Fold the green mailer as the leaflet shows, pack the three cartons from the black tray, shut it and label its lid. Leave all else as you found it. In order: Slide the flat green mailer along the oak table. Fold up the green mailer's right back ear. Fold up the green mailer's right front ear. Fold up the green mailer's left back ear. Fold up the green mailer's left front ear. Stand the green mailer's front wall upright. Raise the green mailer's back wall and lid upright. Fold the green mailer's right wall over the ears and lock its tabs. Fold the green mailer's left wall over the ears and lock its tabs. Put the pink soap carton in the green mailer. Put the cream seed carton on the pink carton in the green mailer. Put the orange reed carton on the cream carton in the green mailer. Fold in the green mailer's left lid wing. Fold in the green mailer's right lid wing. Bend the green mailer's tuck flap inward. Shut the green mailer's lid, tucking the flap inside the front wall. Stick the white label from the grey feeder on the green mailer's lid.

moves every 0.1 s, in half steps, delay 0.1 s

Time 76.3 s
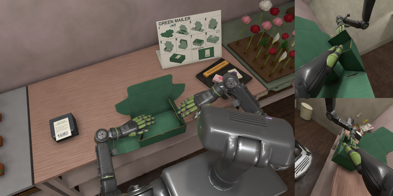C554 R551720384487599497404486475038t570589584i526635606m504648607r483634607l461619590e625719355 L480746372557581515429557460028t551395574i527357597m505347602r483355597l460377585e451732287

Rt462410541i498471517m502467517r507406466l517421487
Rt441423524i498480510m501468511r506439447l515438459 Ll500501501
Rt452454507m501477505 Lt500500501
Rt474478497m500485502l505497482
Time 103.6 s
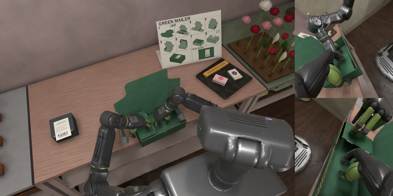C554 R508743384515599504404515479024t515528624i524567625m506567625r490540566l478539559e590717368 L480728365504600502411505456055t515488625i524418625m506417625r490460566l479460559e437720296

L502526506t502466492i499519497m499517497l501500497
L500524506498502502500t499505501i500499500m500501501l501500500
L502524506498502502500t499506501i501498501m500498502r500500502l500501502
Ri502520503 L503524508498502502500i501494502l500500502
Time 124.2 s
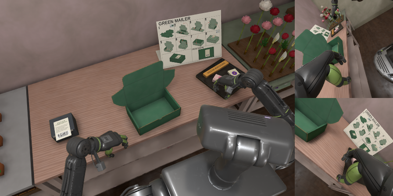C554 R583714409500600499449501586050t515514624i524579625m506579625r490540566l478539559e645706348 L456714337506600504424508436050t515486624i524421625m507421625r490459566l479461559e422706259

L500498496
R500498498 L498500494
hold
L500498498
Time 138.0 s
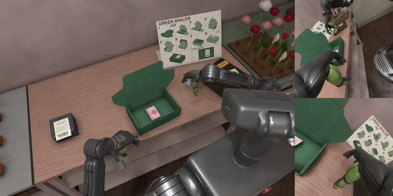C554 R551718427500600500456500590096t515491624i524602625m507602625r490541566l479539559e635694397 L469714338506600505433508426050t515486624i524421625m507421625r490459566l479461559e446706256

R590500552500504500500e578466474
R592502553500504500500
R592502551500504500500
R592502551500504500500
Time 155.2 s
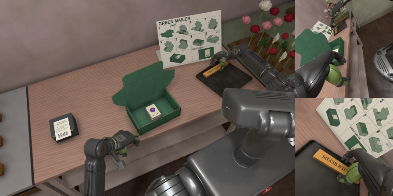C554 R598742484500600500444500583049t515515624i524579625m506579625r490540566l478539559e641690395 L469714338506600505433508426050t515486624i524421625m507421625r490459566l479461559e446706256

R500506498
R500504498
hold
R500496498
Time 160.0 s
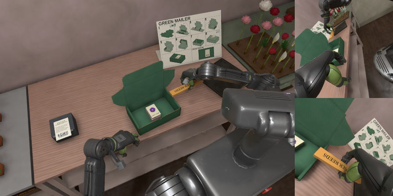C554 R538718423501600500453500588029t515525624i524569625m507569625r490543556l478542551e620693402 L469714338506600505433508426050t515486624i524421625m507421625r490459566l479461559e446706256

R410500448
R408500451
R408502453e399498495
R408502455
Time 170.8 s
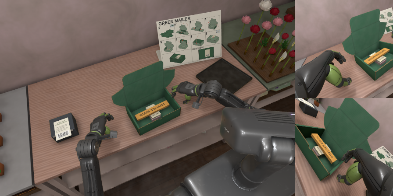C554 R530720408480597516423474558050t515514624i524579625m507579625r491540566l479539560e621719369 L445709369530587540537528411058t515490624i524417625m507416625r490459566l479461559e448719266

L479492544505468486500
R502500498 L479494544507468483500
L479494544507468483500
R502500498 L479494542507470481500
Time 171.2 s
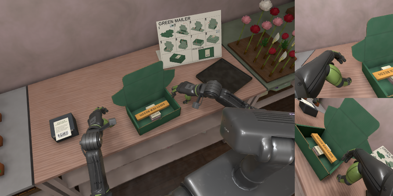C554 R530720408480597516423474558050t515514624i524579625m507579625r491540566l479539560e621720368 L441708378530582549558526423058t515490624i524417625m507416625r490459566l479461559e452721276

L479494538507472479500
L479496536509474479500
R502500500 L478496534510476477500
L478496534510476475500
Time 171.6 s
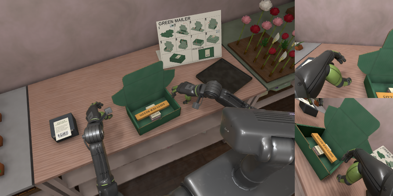C554 R530721408480597516423474558050t515514624i524579625m507579625r491540566l479539560e622720368 L435707388532572561578517439058t515490624i524417625m507416625r490459566l479461559e457723285

L476496534510474475500
L476496534510474477500
R500500498500500502500 L478496534510476477500
L480494532508478477500
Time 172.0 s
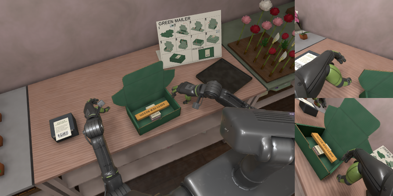C554 R530721408480597516423474558050t515514624i524579625m507579625r491540566l479539560e622720368 L431706396532563571589507454058t515490624i524417625m507416625r490459566l479461559e462724293

R502498498 L489496519505486486500
hold
L500498498
hold
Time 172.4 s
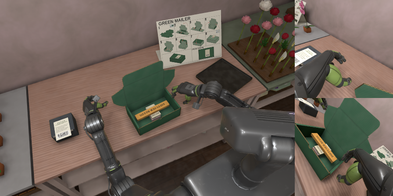C554 R530721408479597516423474558050t515514624i524579625m507579625r491540566l479539560e622720368 L428706400532558575592500461058t515490624i524417625m507416625r490459566l479461559e464723297

hold
hold
R500498498 L502496498
hold
hold
R500498498 L500496498
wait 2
R502522498 L502498502
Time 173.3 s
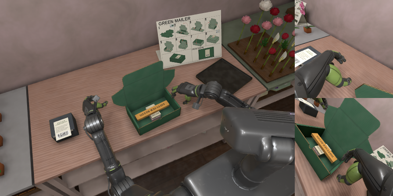C554 R530721408479597516423474558050t515514624i524579625m507579625r491540566l479539560e622720368 L428705400532558575592500461058t515490624i524417625m507416625r490459566l479461559e464723297

R502544498 L503498508
R502542498 L503498510
R502528498 L503498510
R502524498 L503498510
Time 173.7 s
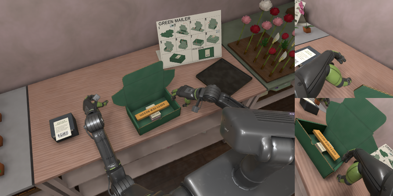C554 R530728408479596517423473558050t515514624i524579625m507579625r491540566l479539560e624722364 L429705401532558575592500461058t515490624i524417625m507416625r490459566l479461559e464722298

R502530498 L503498508
L500500506
Rm499500503
hold
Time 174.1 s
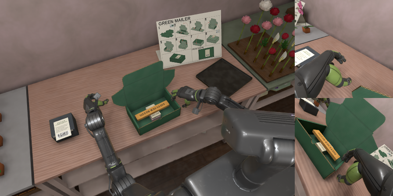C554 R530728408476595519424470558050t515514624i524579625m507580623r491540566l479539560e625723363 L429705403532558575592500461058t515490624i524417625m507416625r490459566l479461559e464722299

Rm499500504
hold
Rm500500504
Rm500501504 L500500504
R502528500m500501504
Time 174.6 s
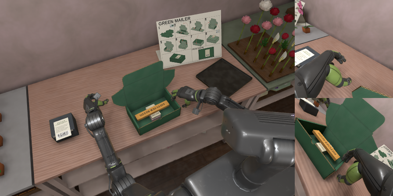C554 R530728408476595519424470558050t515514624i524579625m506579624r491540566l479539560e625723363 L429705403532558575592500461058t515490624i524417625m507416625r490459566l479461559e464722299

Rm500501504
hold
Rm500502504
Rm500502504
L507502510
Rm500502504 L520502521
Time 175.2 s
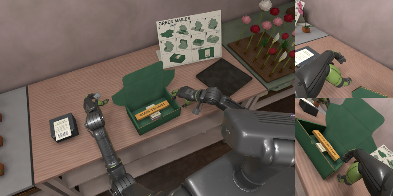C554 R530728408476595519424469557050t515514624i524579625m506579625r491540566l479539560e625723363 L430705403532557575592500461058t515490624i524417625m507416625r490459566l479461559e465722300

L528500528
Rm500503504 L530498526
L529500510e504504498
Rm500503504 L525502488e501512482
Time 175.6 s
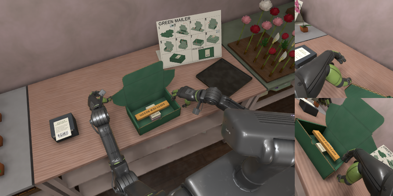C554 R530728408476595519424469557050t515514624i524579625m506579625r491540566l479539560e625723363 L435705408532557575592500461058t515489624i524417625m507416625r490459566l479461559e467722302

L522502470e504518474
L524502468500502500500
L528500474500508500500
Rm500504503 L533500482500518500500t501502500
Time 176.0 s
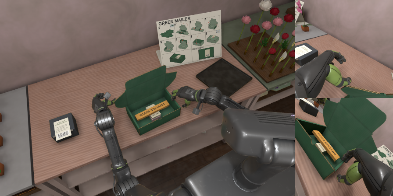C554 R530728408476595519424469557050t515514624i524579625m507579626r491540566l479539560e625723363 L441706401532557575592500460056t515488624i524417625m507416625r490459566l479461559e468726297

L533500490500526500500t501503500
L530500500500530498500
L529500508500534498500t500504500
Rm500504503 L527500512500536500500
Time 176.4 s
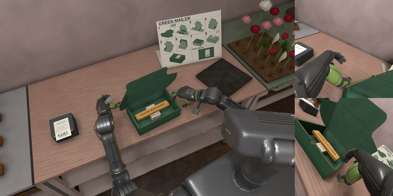C554 R530728408476595519424469557050t515514624i524579625m507579626r491540566l479539560e625723363 L448706399547557567582500443056t515488624i524417625m507416625r490459566l479461559e464725294

L527500516500536500500m500501500
Rm500505503 L527502518498536500500t501505500
L530502522498536500500t502505500
L530502524500536500500
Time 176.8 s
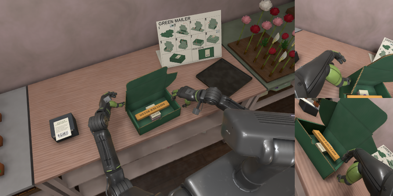C554 R530728408476595519424469558050t515514624i524579625m506579625r491540566l479539560e625723363 L455706402565558550561500421056t513488624i524417625m507417625r490459566l479461559e460720297

L528500524500532498500t502498500i500501500m500501500
L526500522500526498500t502492500i500504500m500504500r500500498l500500499
L521502518500518500500t502486499i499507500m500506499r500500497l500500497
Rm499505503 L517504515t503480497i499511499m499510498l501500497
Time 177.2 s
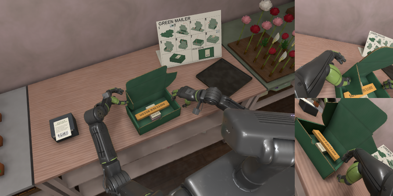C554 R530728408476595519424469558050t515514624i524579625m507579625r491540566l479539560e625723363 L460705405573557537544500410049t514483624i524419625m507419625r490459565l479461559e459715303

R502530500m499505503 L513502511500502500500i499509499m500509499r500500497
L511504511t502486498i500509499m500509499r500500497l501499498
L511504513t501495500m500505500l500500498
L511502513t500514503i501498501m500498502r500500502l500500503
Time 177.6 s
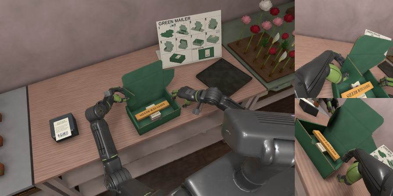C554 R530728408476595519424469557050t515514624i524579625m506580625r491540566l479539560e625723363 L463705406574557535542501409019t515465622i523431625m506431623r490460561l479460555e460715304

L509502511t500508502i501499500m500498501r500500504
Rm500504503 L509502511498498500500t501501500i500501500m500500501r500500502l500500502
L507502510498496500500t501494499m500502499r500500499
L505502508500494500500t501494499l500500498
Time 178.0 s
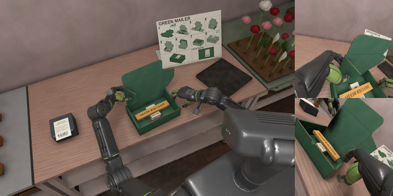C554 R530728408476595519424469557050t515514624i524579625m506580625r491540566l479539560e625723363 L465705408574558535543500409028t514473623i524431625m506430625r490460564l479461558e461715305

L503502508500494500500t501496500i500502500m500502500r500499498
L502502506500494500500l500499499
L502502506498492500500
L502504506498492500500t502496500i500502500m500502500
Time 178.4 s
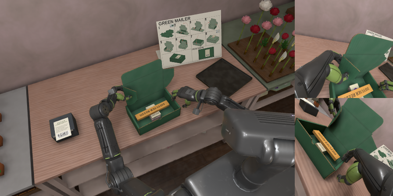C554 R530728408476595519424469557050t515514624i524579625m506580625r491540566l479539560e625723363 L465705408572557538546501411023t514470623i523432625m506432625r490459562l478460556e462716305

L503502508500492500500i500503500
L501502508500494500500
Rm500503503 L500502506500494500500t501496499i500503499m500502499
L500502504500494500500
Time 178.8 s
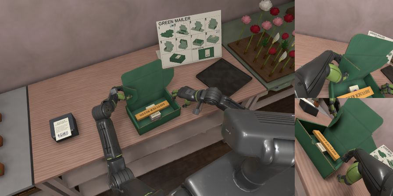C554 R530728408476595519424469557050t515514624i524579625m506580625r491540566l479539560e625723363 L465705409571558541550500414019t514468624i524434625m506434625r490459562l478460556e463717305

L502502504t501496499m500502500
Rm500503504 L502502502t501495499i500503500m500502500r500500499l501500499
Lt501494499m500503500r500500498l501500498
Lt502493498i499504499m500503499r500500497
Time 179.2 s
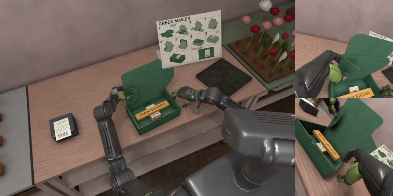C554 R530728408476595519424469557050t515514624i524579625m506580625r491540566l479539560e625723363 L466705409570557543552500415017t514467623i524435625m506435624r490459562l479460556e463718304

Lt502492498i499505499m500504499l500499498
Rm500503503 Lt502491498i499506499m500505499r500499498l500499498
Lt501491498m500505499r500499498
Lt501491497i500506498m500505498r500499498l500499498
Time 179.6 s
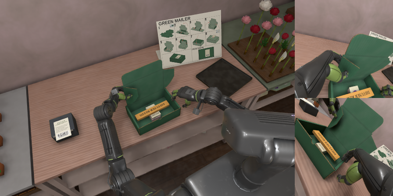C554 R530728408476595519424469557050t515514624i524579625m507580625r491540566l479539560e625723363 L466705409570557543552501415011t515463623i523438625m506437624r490458559l479459553e463718304

Rm499503503 Lt501491497m500505498r499499498
L498502504i499505499
Rm499502503 Lt500493498r500499499l500500499
hold
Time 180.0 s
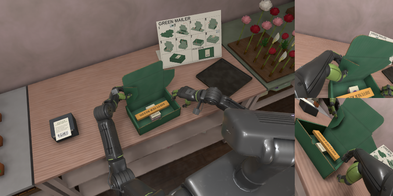C554 R530728408476595519424469557050t515514624i524579625m506580625r491540566l479539560e625723363 L466706409570557543552500415004t516460622i523441624m506440623r490457557l478458552e463718304

Lt500493498m499503500r500500499
Li500504499
Lt500495498i500503499
L498502500t500498499i500501499m500501499
L498502498498502500500t500501500i500499500m501499499
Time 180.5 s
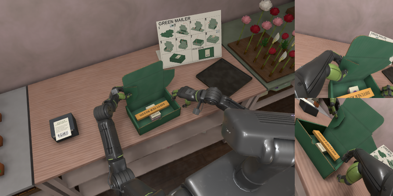C554 R530728408476595519424469557050t515514624i524579625m506580625r491540566l479539560e625723363 L466706409570557543552501415004t515460622i523442624m506441624r490457556l478458551e463718304

L496502496t500503500i500496500m501496499
L496502496498502500500t500505500i500495500m501495500
L496502496500502502500t500509501i500493501m500493501r500501502l501502504
L496500496500502502500t500512501i500491501m500491502r500502506l500501503
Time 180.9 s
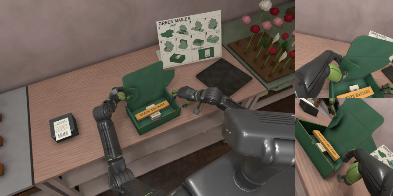C554 R530728408476595519424469557050t515514624i524579625m506580625r491540566l479539560e625723363 L465706408570558541551500414014t515465623i523436624m507436623r490457556l478458551e462717304

L496500496498504500500t500518501i500489501m500489501r500502506l501502506
L494500496498504502500t500517500i500493500m500494501r500501502
L486500495496504504500t500514500r500501503l500500503
L479500491496504506500t501513499i501496500m500496500r500501503l500500502
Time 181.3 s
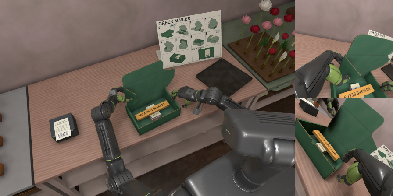C554 R530728408476595519424469557050t515514624i524579625m506580625r491540566l479539560e625723363 L464706406570560539549500413043t515484624i523426625m507426625r490459562l479461557e460716303

L475498490495504508500t501508500i501495500m500495500l500500502
L471498488493504511500t500499500r500500502
Rm500502502 L461498485491504517500t500494501i500498500
L454502479492504523500t500501501i500492500m500492500r500499501
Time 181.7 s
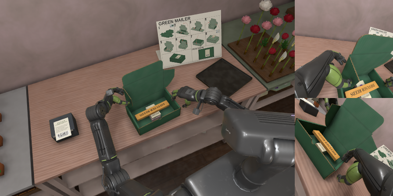C554 R530728408476595519424469557050t515514624i524579625m506580625r491540566l479539560e625723363 L458706403567566534546500411055t515491624i524421625m507421625r490460565l478461559e456713302

L468504476502510522500
R502524500 L488512473511520517500
R502512500 L500516472517524515500
R502498502t500496500i500504500m500506503 L506516471519526513500
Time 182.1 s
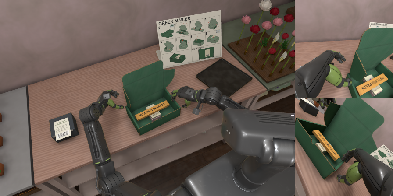C554 R530728408476595519424470558050t515514624i524579625m506580625r491540566l479539560e625723363 L452708397559575531536510407064t515493625i524414625m507414625r490460566l478461559e453714297

R502480506492504497500 L508516471519528513500
R505464512492506503500m500507501 L508514469519528513500
R514458523491512511500m500501499 L510512467521528512500
R525464534487520517500m500498498 L511514465521530512500
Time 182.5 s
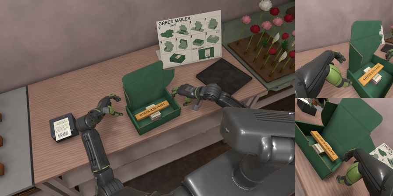C554 R531723410476596515426472562059t514511624i524583625m506586627r491540566l479539560e623721366 L453712391557576530514526405065t515493625i524414625m507414625r490460566l478461559e453717291

R529472542486524521500 L510514469521528512500
R527474546484524523500 L510516473519528515500
R525474546484524523500 L510516477519528515500
R525474544486526521500 L510516479521528512500
